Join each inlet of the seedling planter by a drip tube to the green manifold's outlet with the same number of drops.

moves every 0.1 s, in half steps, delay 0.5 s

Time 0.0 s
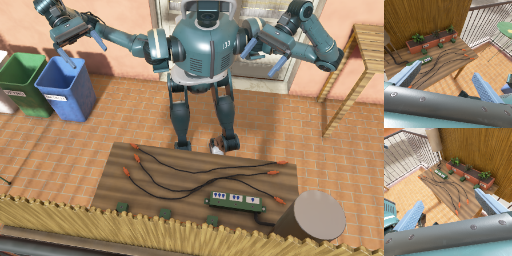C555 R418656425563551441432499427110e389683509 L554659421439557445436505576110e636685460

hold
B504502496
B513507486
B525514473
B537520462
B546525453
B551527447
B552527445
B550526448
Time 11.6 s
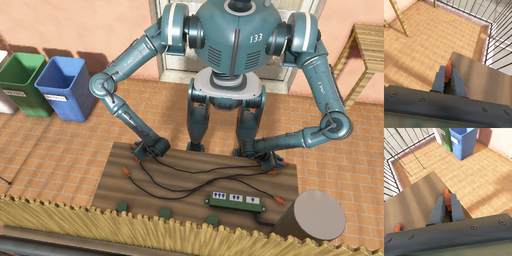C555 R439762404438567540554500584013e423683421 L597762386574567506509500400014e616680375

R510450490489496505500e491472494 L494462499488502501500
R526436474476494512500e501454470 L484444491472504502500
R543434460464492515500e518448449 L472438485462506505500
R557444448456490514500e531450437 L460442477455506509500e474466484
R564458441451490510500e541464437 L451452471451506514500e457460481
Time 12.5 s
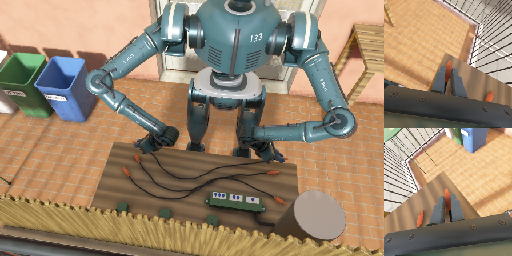C555 R446748398430568521549523584013e424674415 L593749384572568488505477403013e616674373

R571490434452490480500 L436488464466506538500
R571492434456488475500 L436490464471506542500
R571496434458488468500 L438492463475506544500
R571496434460490464500 L438496463480506548500
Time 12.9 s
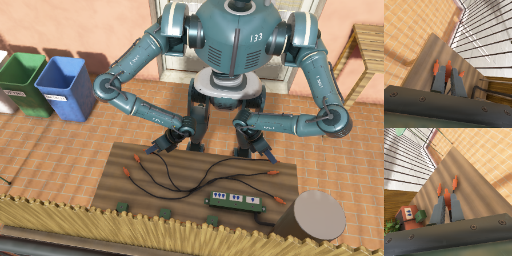C555 R462741384429569488541555573013e433667403 L580741377559570459507445417013e607667370

R568498433467490460500 L438498463486506549500
R568500433473490458500 L439500462491506550500
R567502431478492454500 L439502462497506551500
R567504431481492452500 L441502461501504550500
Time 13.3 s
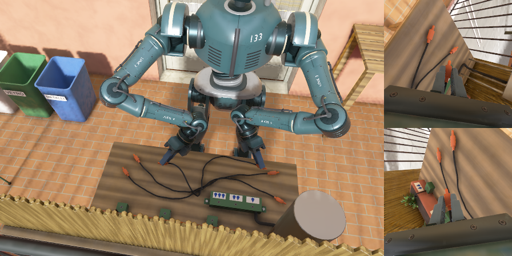C555 R478738370443571458547570554013e440668398 L566738369536571439523430432013e605665370

R564506431487490450500 L441506461508504550500
R564508431493490449500 L440512459513506550500
R563514429501492448500 L443516457518504546500
R560520429506492449500e509510496 L447520459523504543500
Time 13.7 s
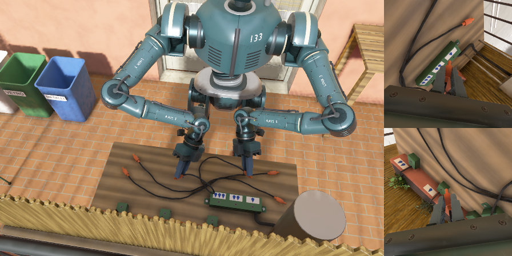C555 R493738355469572438565564542013e440670398 L553738360506572431546437438013e610665370

R553524433511492453500e516510491 L454526462526504540500
R544528440513492459500e522512490 L460528467527504535500
R530528455513494469500e522510490 L472526473522502524500
R518524470511496480500 L480522482515500514500
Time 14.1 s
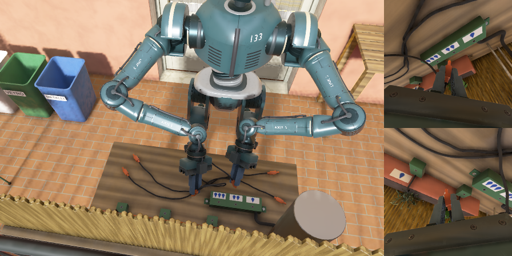C555 R508739340501573432582539543013e439674400 L539740351476573436563462433013e619668373

R509514484 L491512491507500507500
R501504494500500497500
hold
hold
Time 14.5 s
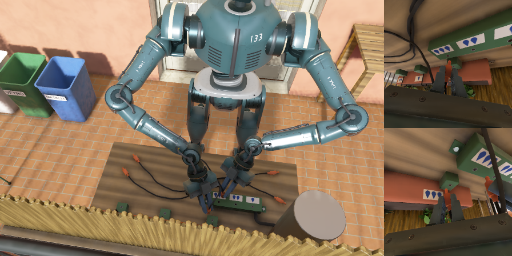C555 R519745327529574439586507550013e443676399 L530745343454574451568493427013e623672375

hold
L500500500
hold
hold
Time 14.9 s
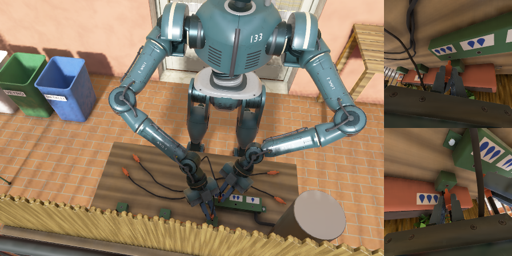C555 R521747324534574442586500551013e445677397 L528747341451574454568500426013e622673375

hold
hold
hold
hold
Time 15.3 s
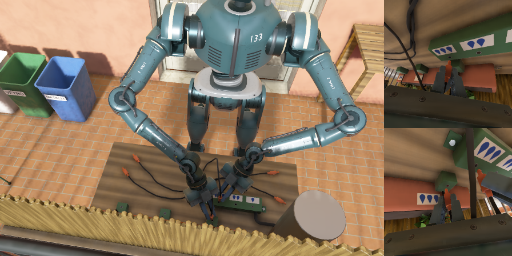C555 R521747324534574442586500551013e445677397 L528747341451574454568500426013e622673375

hold
R506504498 L497506500
R510508498 L494512499
R508510497 L496512498
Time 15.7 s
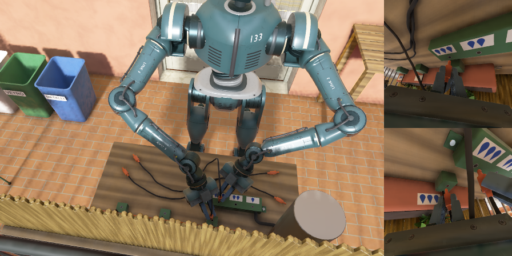C555 R521747324534574442586500551013e445677397 L528747341451574454568500426013e622673375

R504508499 L499508498
R503510500 L500510500
R500512500 L501512502
R498514501 L500514500
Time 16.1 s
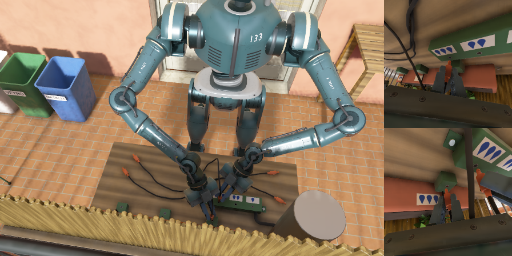C555 R522748324534574442586500551013e446678397 L528748341451574454568500426013e622674375

R500514500 L500516500
R500514500 L500516500502500499500
hold
hold
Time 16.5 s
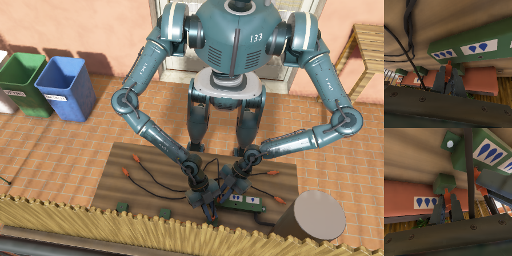C555 R522750324534574442586500551013e447679397 L527750341451574454568500426013e621675375

hold
R500518500 L499518498e492504499
R500528500 L500530500e490510500
R500536500 L500536500
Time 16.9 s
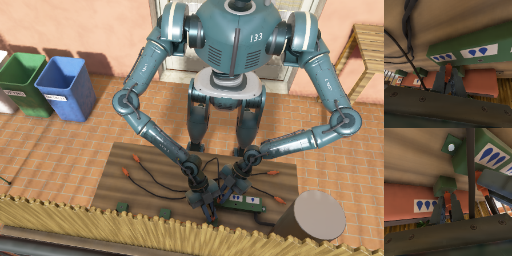C555 R522751324534573441586500551013e448680397 L527752341451574454568499426013e621677376

R500542500 L500542500
R500536500 L500536500
hold
hold
R500520500 L500522500
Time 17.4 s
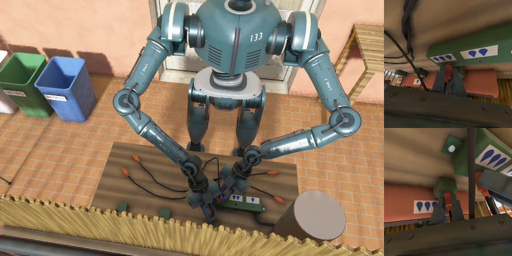C555 R522752324534573441586501551013e448681398 L527752341450573453568499426013e620677376

R500508500 L500508500
R500500500 L500500500
R500494500 L500496500
L500494500502500499500
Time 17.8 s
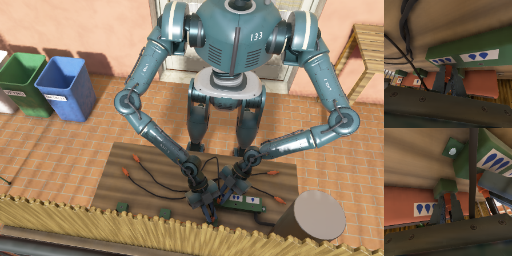C555 R522753324535572440586501551013e448683398 L527753341450572452568499426013e621679377

hold
hold
R498496501500500500537 L500496500500500500537
R498498501 L500498500
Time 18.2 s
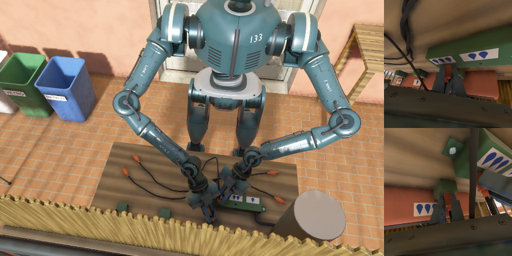C555 R522753323535573441586500551013e448682398 L527753341450574454568500426013e621677376

L500500500
hold
R494498512 L507500507
R486488525500502503500 L515490514496500498500
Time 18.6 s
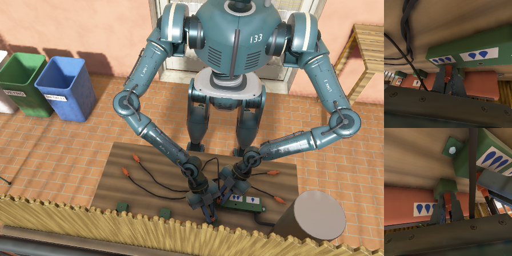C555 R522753323534574442586500551013e448681397 L527753341451574455568500426013e620677376

R474478536494504512500e467492518 L524482517489502491500
R462474544490506521500e465490520 L532478521483506483500
R452474546489510532500e471490515 L539476521476510473500
R446476548487512541500 L541478520470512465500
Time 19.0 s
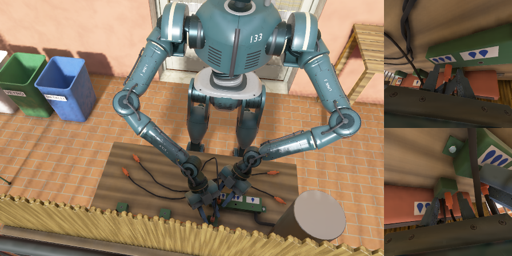C555 R522753323534574442586500551043e448681397 L527753341451574455568500426039e620677376

R439478545492514547500 L546478517469512459500e489470488
R435480543497514548500 L549478514473512455500
R434484541503514549500 L550480512477512453500
R433488540510516549500 L550484509480512451500
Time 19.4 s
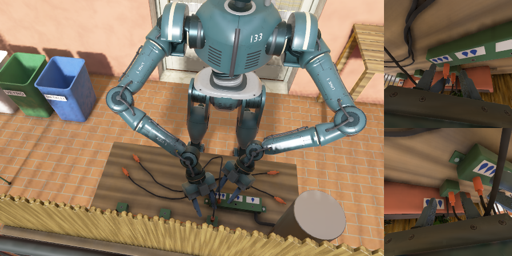C555 R516748330526574438587510548050e441680401 L532749345455574450566490425050e624675377

R431490538516516547500e515480482 L552486505484510450500e472466485
R429492538522516546500e515478482 L554488501491510448500e479476490
R429494535528516544500 L555490498495510447500e489486495
R429494535533516540500 L554494497498510448500e487486495
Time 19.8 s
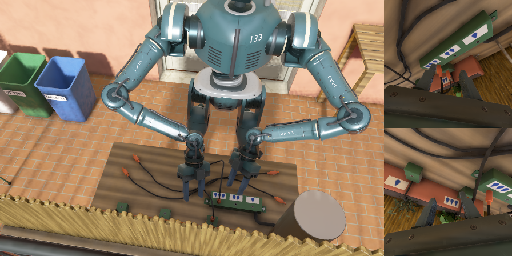C555 R503743340495573432583541538050e439677402 L542744349472573438550456426050e623668375

R428494533538516534500 L553494495501510446500e485494496
R430496532542516529500 L553496492505508445500e490498497
R430498532543516523500 L553500492512508448500
R432500533547516518500 L552502491518510449500
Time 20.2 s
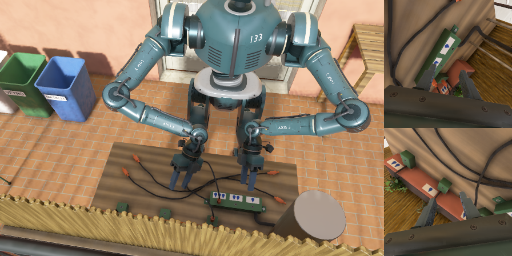C555 R488741349462572441569564534050e441673399 L554741350494571430522433429050e619662372

R431502531550518512500e492488503 L552506491521510449500
R431502531549518504500e493478500 L550510492524508451500e494506499
R431504531549518500500e488482504 L548518491528508453500e494516502
R433508530550518494500e487496509 L544526493532508455500e483512497
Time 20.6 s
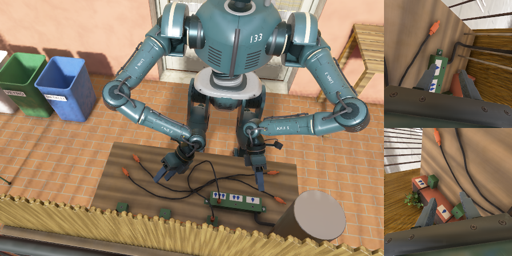C555 R472740356437571467555570545050e441670397 L566739349518570431488432428050e617660371

R432514528549518486500 L531532495534508462500
R435522529545518481500 L519534496533506467500
R446528523540516477500 L510530498527504476500
R457534518534514476500 L504522499519504485500e486522500
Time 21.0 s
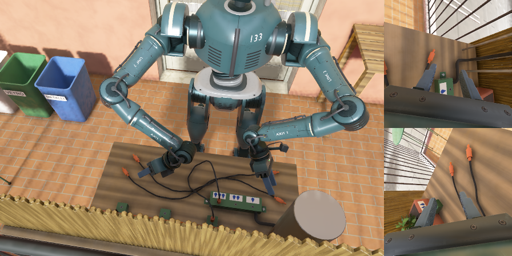C555 R457740362428570502556556562050e439667398 L577741347540569440460454421050e614658370

R474534511525512480500 L502512499e497520502
R489528505517508486500 L500504500502500499500e501508502
R496516501 L500500500500500500500
R500506500
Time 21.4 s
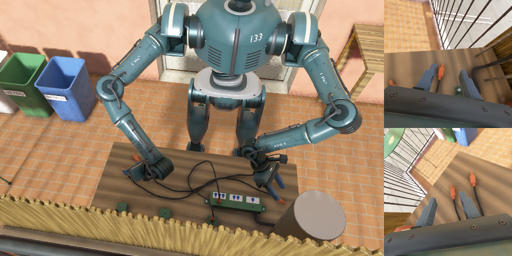C555 R442743369437568537568526568050e436668401 L585747346558567454447489416050e610661370

hold
hold
R495518503500500500476 L506518498500500500476
R493536507 L511536495e507534507
